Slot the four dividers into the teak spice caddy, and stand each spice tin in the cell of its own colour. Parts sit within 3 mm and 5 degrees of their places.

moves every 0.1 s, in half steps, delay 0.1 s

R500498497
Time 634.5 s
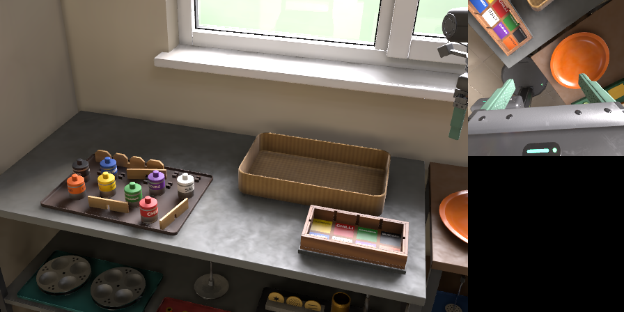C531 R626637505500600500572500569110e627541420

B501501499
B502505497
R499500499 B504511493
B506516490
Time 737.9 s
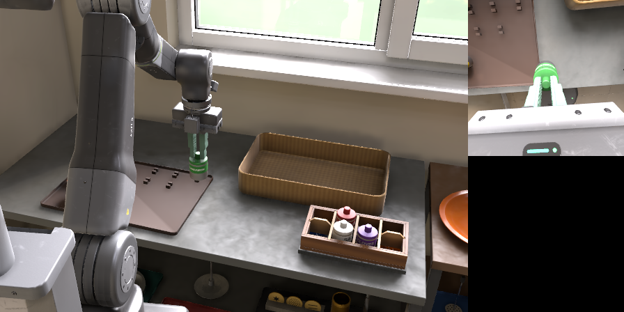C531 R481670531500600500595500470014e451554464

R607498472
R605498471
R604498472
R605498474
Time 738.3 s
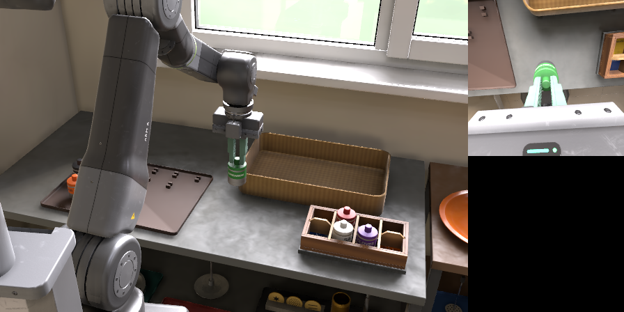C531 R508670524500600500595500470014e466556463

R605498474
R605498471
R604498472
R605498474
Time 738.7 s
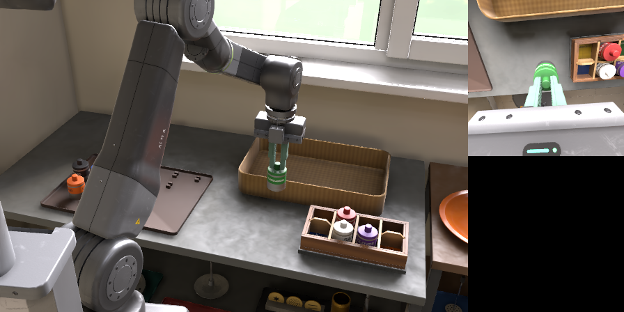C531 R529670518500600500595500470014e475558463

R605498474
R604498472
R604498472
R604500472
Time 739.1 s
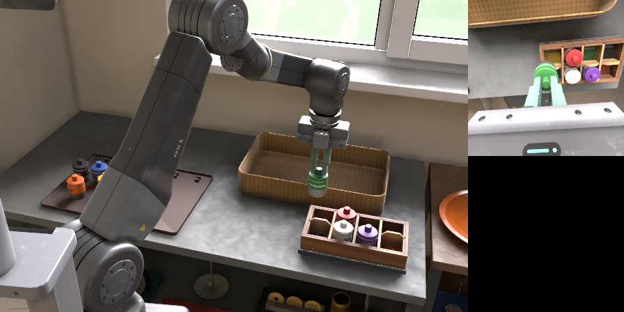C531 R553670512499600500595500470014e488564463

R603504474
R600512474
R590520475
R560526483501500499500
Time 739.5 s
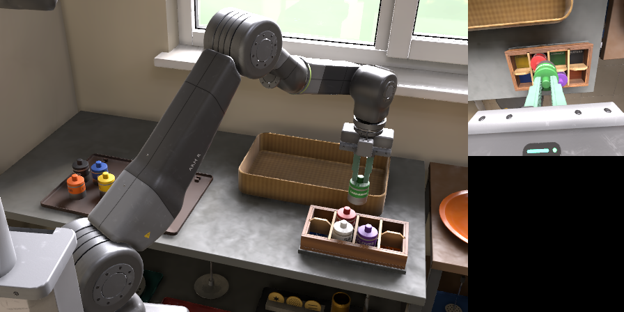C531 R576673506499600500595500469014e502574463

R528528491
R508518497
hold
hold
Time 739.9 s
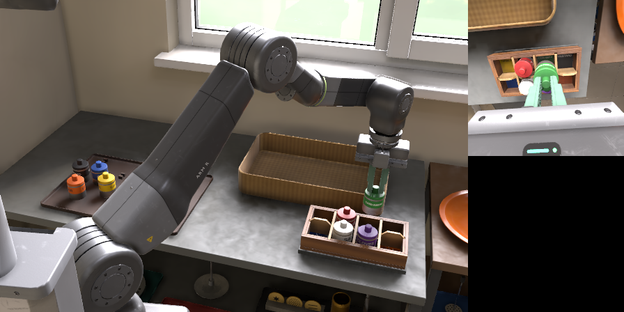C531 R582678505500600500595500470014e509581463

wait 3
R494496497
R493496499
hold
hold
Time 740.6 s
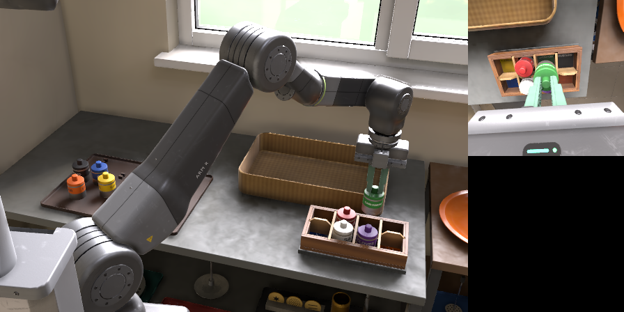C531 R582678505500600500595500470014e508580463

hold
R500508497
R500522497
R500534497
R499540499
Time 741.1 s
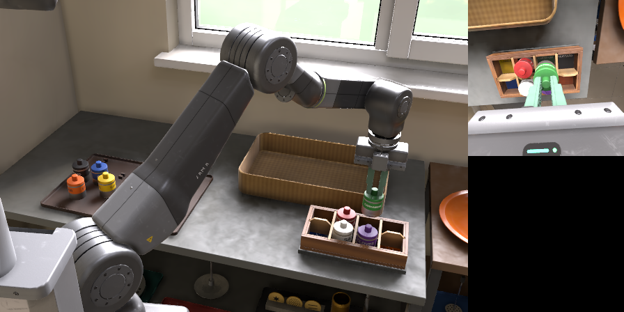C531 R582680505500600500595500470014e509581464

R499538499
R499532499
R497532497
R497532497
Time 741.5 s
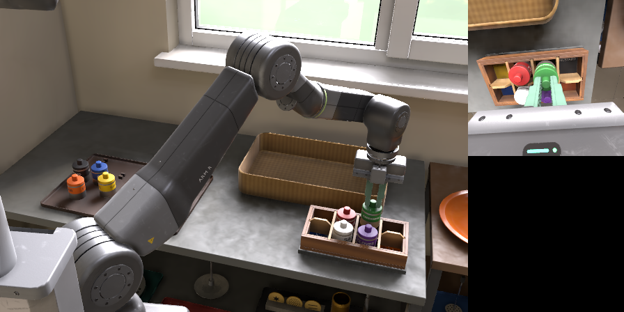C531 R582689505500600500595500470014e511585466

R499526499
R499522499
R499512499
hold
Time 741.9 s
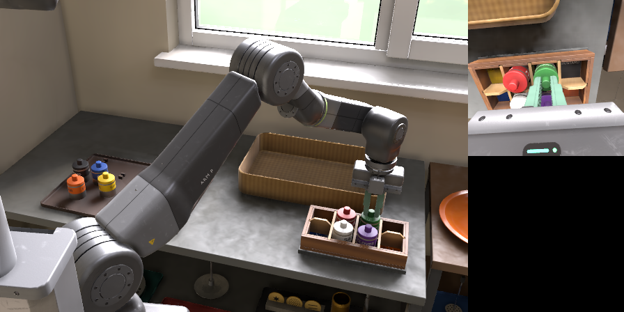C531 R582696505500600500595500470014e513588467

hold
R499500499500500500520
hold
hold
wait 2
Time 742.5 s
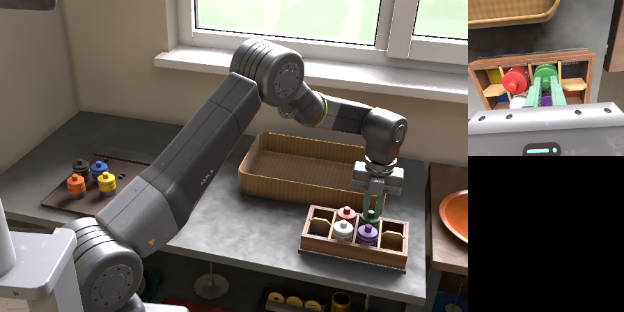C531 R582696505500600500595500470022e513589467

hold
hold
hold
R496478499
R492460500
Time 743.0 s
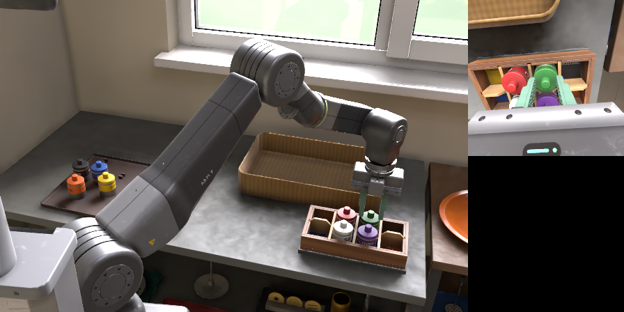C531 R582696505500600500595500470034e513589467

R465452508
R432456516
R410468525
R399482528
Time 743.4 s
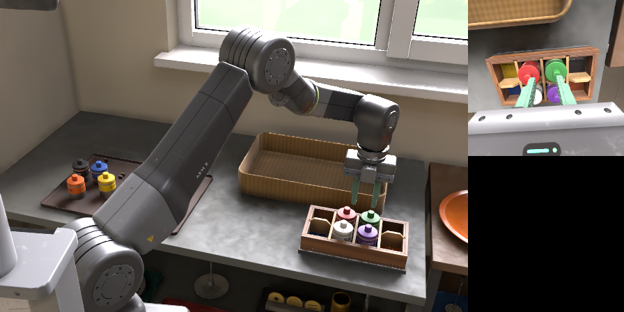C531 R575687507500600500595500470034e506581466

R396492528
R396496528
R396498528
R395498526
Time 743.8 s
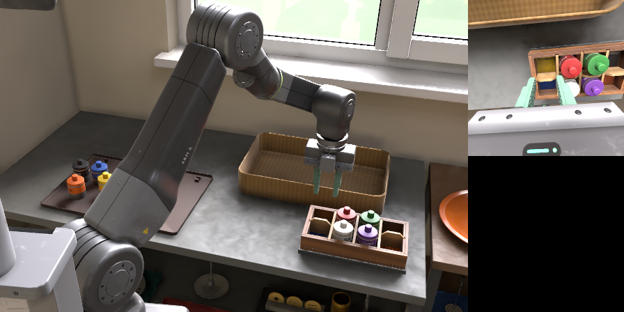C531 R552685514500600500595500470034e493571468

R395498526
R396498528
R396498528
R396498528
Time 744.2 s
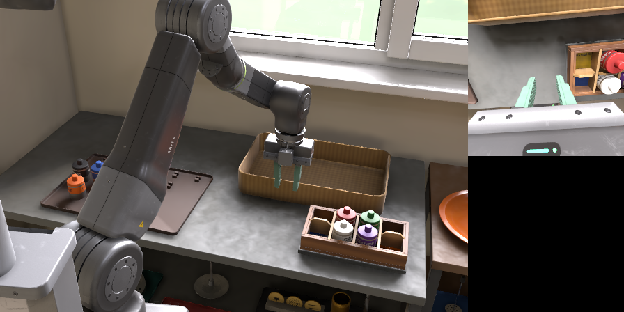C531 R527685521500600500595500469034e477565471

R396498528
R396498528
R396498528
R397498526
